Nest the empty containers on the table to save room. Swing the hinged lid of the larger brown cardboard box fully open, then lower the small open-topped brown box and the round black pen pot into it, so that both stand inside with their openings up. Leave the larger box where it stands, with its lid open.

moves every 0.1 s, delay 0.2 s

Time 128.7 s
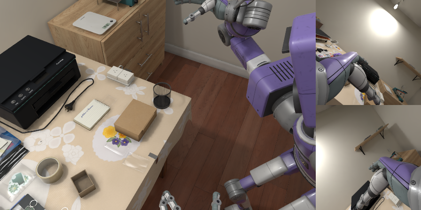C551 R516604430404522480477484596096t515488623i521606624m504606625r487607622e572651468 L518642299488516598597521509096t515512623i521394624m504394625r487393622e584706260

hold
Rm500498500
Ri498500500m500481499r500489501
Ri496500500m500456485r500458494
Ri495500500m502444462r502436467
Rm502458456r503448447
Ri498500500m502481468r502476456
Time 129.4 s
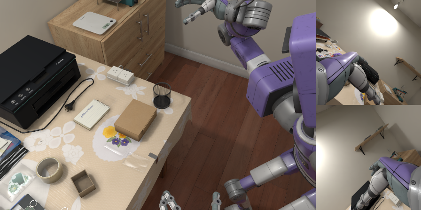C551 R516604430404522480477484596086t515488623i518605624m504574618r487579620e572651468 L518642299488516598597521509096t515512623i521394624m504394625r487393622e584706260

Rr501496478
Rm500499493r500499493
Ri499499500m500500495r500500495
R496506503501498500500t500505501i499496501r500501496
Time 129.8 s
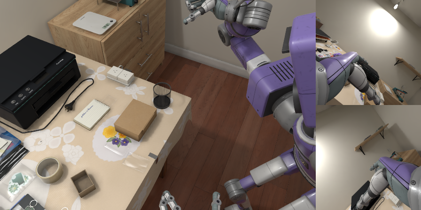C551 R516604430404522480477484596072t515488623i516605624m506543578r490539570e572651468 L518642299488516598597521509096t515512623i521394624m504394625r487393622e584706260

R489517508502494499500
R480530512504489498500t500505501i500496501
R474539514505487498500
R472545512505487499500t500502500
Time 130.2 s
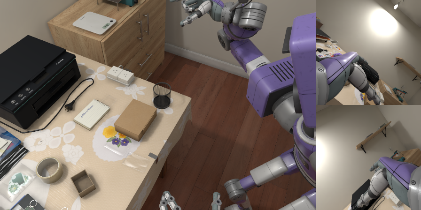C551 R513609432406523475471483594065t515492624i515602625m506544574r490540566e573657469 L518642299488516598597521509096t515512623i521394624m504394625r487393622e584706260

R471549508505488498500t500501500
R473549503504490498500
R474549498502492497500e521534489
R475550493501495497500e519525491
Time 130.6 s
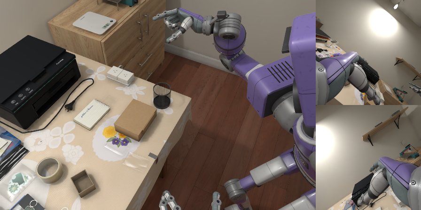C551 R501629436413528460453477585062t515494624i515600625m506544574r490540566e580683466 L518642299488517598597521509096t515512623i521394624m504394625r487393622e584706260

R476551489501497497500
R479549485500500497500
R481550481499502496500
R485550477497505496500
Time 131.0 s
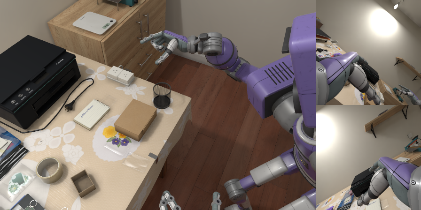C551 R491651432417533455447477581062t515494624i515600625m506544574r490540566e588695461 L518642299488517598597521509096t515512623i521394624m504394625r487393622e584706260

R487549475496507496500
R490548472495510495500e487515487
R493548470494513495500e481518481
R498548468492516495500e477526471
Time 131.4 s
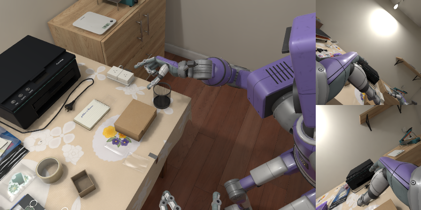C551 R484675421415536462454486588062t515494624i515600625m506544574r490540566e586704455 L518642299488517598597521509096t515512623i521394624m504394625r487393622e584706260

R502547466491518495500
R506543465490520495500
R510542464488523495500
R514537466487524495500e492536422
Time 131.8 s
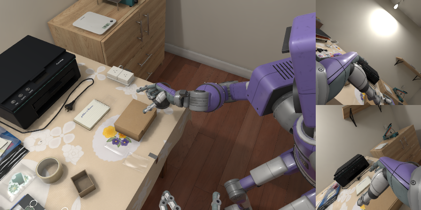C551 R484695407410539481480501598062t515494624i515600625m506544574r490540566e576718437 L518642299488517598597521509096t515512623i521394624m504394625r487393622e584706260

R517532469487524495500e502531414
R518526473488523495500e504520427
R516520479490520496500
R512514487492515498500
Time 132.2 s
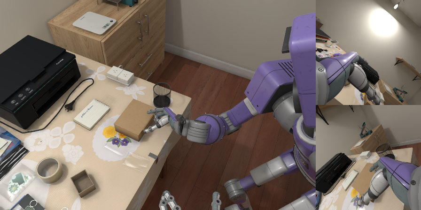C551 R490708396410543502511518598062t515494624i515600625m506544574r490540566e575729412 L518642299488517598597521509096t515512623i521394624m504394625r487393622e584706260

R508509492495509499500
R504504497497504499500
R501502499
hold
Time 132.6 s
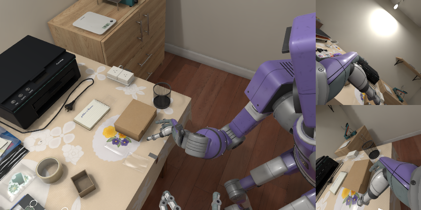C551 R495714391413546515530527591062t515494624i515600625m506544574r490540566e576731396 L518642299488517598597521509096t515512623i521394624m504394625r487393622e584706260

R500500500
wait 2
R499507501
R497515502
R493522503
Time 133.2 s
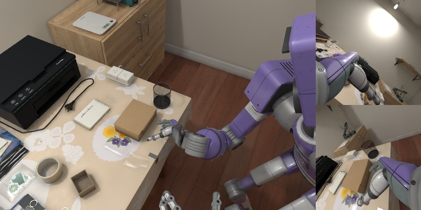C551 R495714391413547515530528591062t515494624i515600625m506544574r490540566e577731395 L518642299488516598597521509096t515512623i521394624m504394625r487393622e584706260

R489524504e505501508
R485520506
R483513507
R487505505
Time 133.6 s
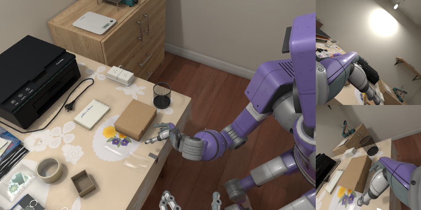C551 R492723393413547515530527591062t515494624i515600625m506544574r490540566e578732397 L518642299488516598597521509096t515512623i521394624m504394625r487393622e584706260

R492500502
R496497501
R499495501
R501490500500500499500
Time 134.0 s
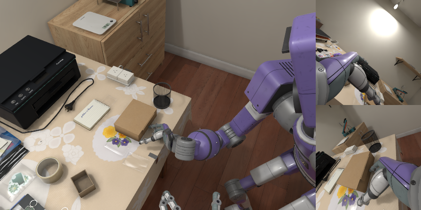C551 R487725394413547515530528591062t515494624i515600625m506544574r490540566e577731397 L518642299488517598597521509096t515512623i521394624m504394625r487393622e584706260

R501484499500500498500
R501476499500500497500
R499470500500500497500e479493496
R495466502499500497500e473490494
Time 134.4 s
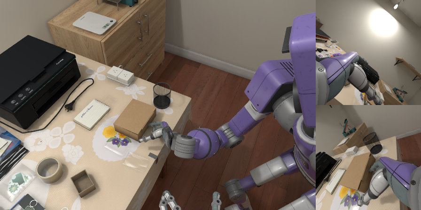C551 R487720394414549515531527591062t515494624i515600625m506544574r490540566e572730396 L518642299488516598597521509096t515512623i521394624m504394625r487393622e584706260

R491463504499500496500e473488483
R487463507499500496500e472485475
R482463509499500496500e470481475
R476466512500500496500e467478482
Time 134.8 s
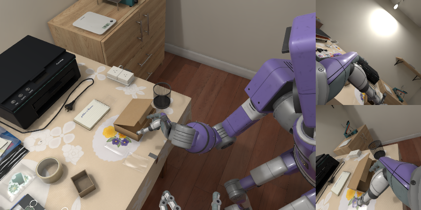C551 R485707395416553514532526591062t515494624i515600625m506544574r490540566e564726392 L518642299488517598597521509096t515512623i521394624m504394625r487393622e584706260

R473471514500500496500e466475491
R470476516500500496500
R469482517499500496500
R471488516499500497500
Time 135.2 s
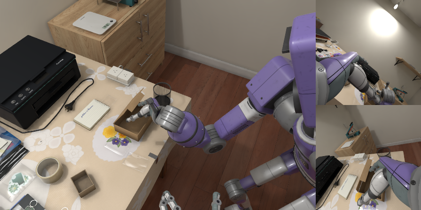C551 R475693400420558514534525591062t515494624i515600625m506544574r490540566e550717384 L518642299488516598597521509096t515512623i521394624m504394625r487393622e584706260

R475494514500500498500
R479497511500500498500
R485499508
R490500506500500499500
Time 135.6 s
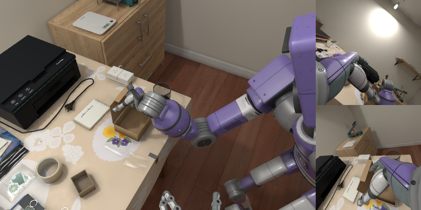C551 R462687407424563514536524590062t515494624i515600625m506544574r490540566e538706385 L518642299488516598597521509096t515512623i521394624m504394625r487393622e584706260

R494500504
R497500501
R499500500
hold
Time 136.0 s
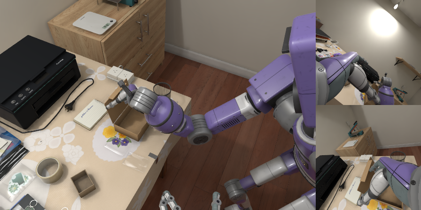C551 R458687409425564513536523590062t515494624i515600625m506544574r490540566e537704386 L518642299488517598597521509096t515512623i521394624m504394625r487393622e584706260

R500500500
hold
R501500499t500501500i500499500
R506501496500499500500
R510502491
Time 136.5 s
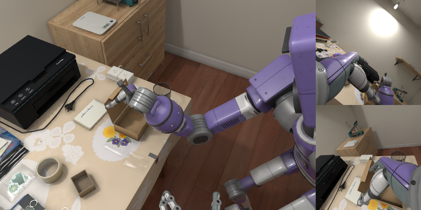C551 R458687410424564513536523590062t515494624i515599625m506544574r490540566e537704386 L518642299488516598597521509096t515512623i521394624m504394625r487393622e584706260

R506507482502496502500
R498511472503493504500
R488515465505489505500
R481516460507485506500e512511496
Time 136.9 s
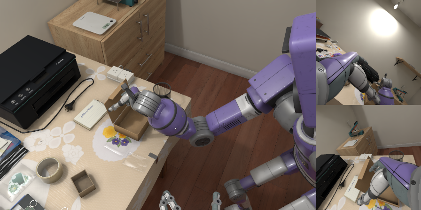C551 R460688405423563512533523592061t515495624i515598625m506544574r490540566e539707384 L518642299488517598597521509096t515512623i521394624m504394625r487393622e584706260

R480516460507483505500e510509499
R482515460507482503500e508507500
R484513460507482501500e502504507
R486512462507482500500e496500516
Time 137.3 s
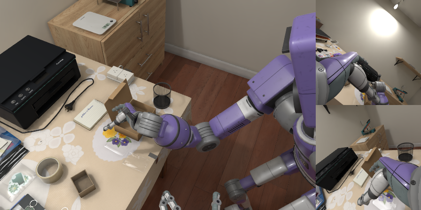C551 R454694389418557501512516598061t515495624i515598625m506544574r490540566e545712382 L518642299488517598597521509096t515512623i521394624m504394625r487393622e584706260

R486511465506481498500e492496520
R486510466506481497500e489491520
R485510467506481496500e486487518
R484510469505482495500e487487510
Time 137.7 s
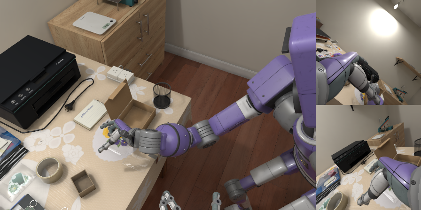C551 R448700372419557485486506599061t515495624i515598625m506544574r490540566e544712387 L518642299488516598597521509096t515512623i521394624m504394625r487393622e584706260

R482511470504482494500e489488501
R481510470504482494500
R482508474503484495500
R484507479502487495500
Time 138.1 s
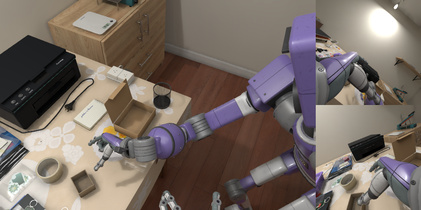C551 R440706355431565468458500591061t515495624i515598625m506544574r490540566e537705390 L518642299488517598597521509096t515512623i521394624m504394625r487393622e584706260

R488505486502491496500
R493503492501494498500
R497501497
hold
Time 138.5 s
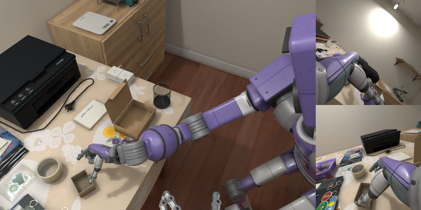C551 R435709347441570460444500583061t515495624i515598625m506544574r490540566e535702387 L518642299488517598597521509096t515512623i521394624m504394625r487393622e584706260

hold
R500500500
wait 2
R497513498
R494526495
